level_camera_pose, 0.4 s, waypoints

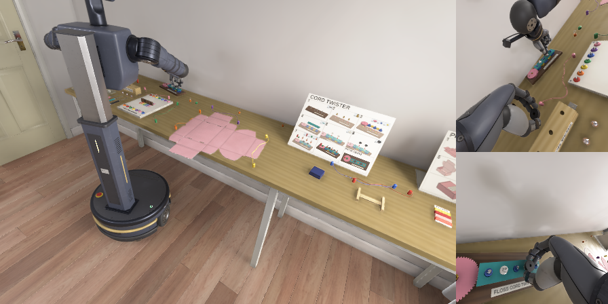R -349 664 1742, 0 100 0, 97 0 23, 19, tips 14 29 124, 24 64 126, 5 64 125, -10 42 56, -22 41 51. L -660 591 1709, 0 100 0, -84 1 -54, 19, tips 15 -30 125, 24 -63 125, 6 -64 126, -9 -41 62, -21 -39 57. Base. Camera 723, 5 59 81, 100 -8 0
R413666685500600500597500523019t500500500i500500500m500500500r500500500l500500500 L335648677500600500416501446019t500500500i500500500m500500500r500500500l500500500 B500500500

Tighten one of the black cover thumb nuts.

R412665685500600500566500576027t500497500i500504500m500504500 L335648677500600500416501446004t500497499i500502499m500502500
